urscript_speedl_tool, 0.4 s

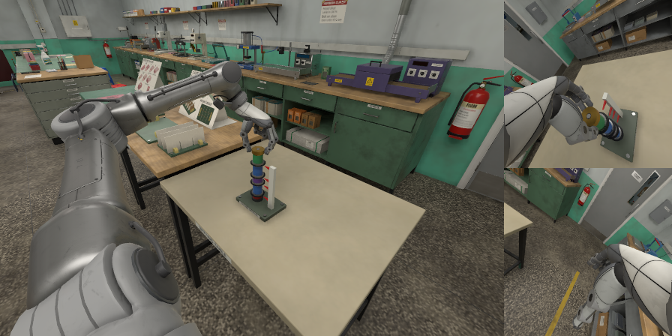R 598 202 20, 0 100 0, 75 0 66, 104, tips 9 -10 133, 25 112 135, 7 113 135, -11 113 131. L 19 331 648, -1 100 -1, -100 -1 6, 40, tips 14 -23 133, 26 -79 135, 6 -79 135, -11 -45 61. Base. Head 49 32. Camera 1311, 0 53 85, 100 0 0

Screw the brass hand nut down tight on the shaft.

speedl(in_tool([-0.002, 0.001, 0.001, 0.00, 0.00, 0.00]), a=5) # right
rq_move(0) # right
set_thumb([0.000, 0.000, 0.000]) # right
set_index([0.000, 0.000, 0.000]) # right
set_middle([0.000, 0.000, 0.000]) # right
set_ring([0.000, 0.000, 0.000]) # right
speedl(in_tool([0.000, -0.002, 0.002, 0.00, 0.00, -1.84]), a=5) # left
rq_move(143) # left
set_thumb([0.000, 0.004, 0.001]) # left
set_index([0.000, -0.003, 0.000]) # left
set_middle([0.000, -0.002, 0.000]) # left
set_ring([0.000, 0.002, 0.015]) # left
set_base([0.000, 0.000, 0.000])
set_head([0.00, 0.00])
